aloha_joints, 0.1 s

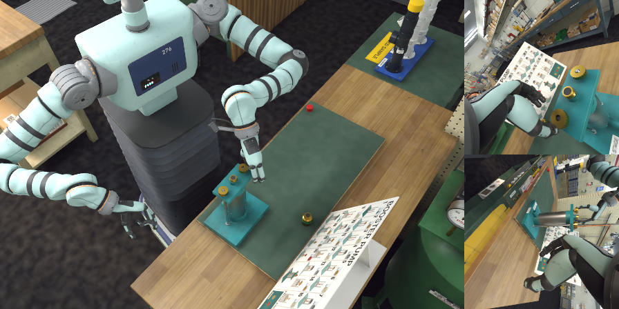R joints -4 71 0 130 85 -53 -36, 397 -307 164, 55 -15 -82, 27 96 0, 32, tips 13 8 105, 13 70 106, 5 37 62. L joints 72 32 -53 106 81 -110 96, 491 6 240, -1 0 -100, -96 27 1, 44, tips 11 -8 105, 17 -65 105, 3 -65 105. Torso joints 301. Base. Camera 949 -385 1144, -48 35 -80, 64 76 -5
[1.264, 0.566, -0.923, 1.849, 1.417, -1.921, 1.682, 0.55, 0.011, -0.008, 0.105, 0.017, -0.065, 0.105, 0.003, -0.065, 0.105, -0.075, 1.246, -0.008, 2.273, 1.483, -0.932, -0.625, 0.40, 0.013, 0.008, 0.105, 0.013, 0.070, 0.106, 0.005, 0.037, 0.062, 0.301, 0.000, 0.000, 0.000]

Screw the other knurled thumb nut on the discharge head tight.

[1.267, 0.533, -0.914, 1.813, 1.401, -1.926, 1.670, 0.42, 0.012, -0.019, 0.104, 0.017, -0.065, 0.105, 0.003, -0.064, 0.105, -0.081, 1.248, -0.001, 2.274, 1.488, -0.929, -0.629, 0.40, 0.013, 0.009, 0.105, 0.013, 0.070, 0.106, 0.005, 0.037, 0.062, 0.300, 0.000, 0.000, 0.000]
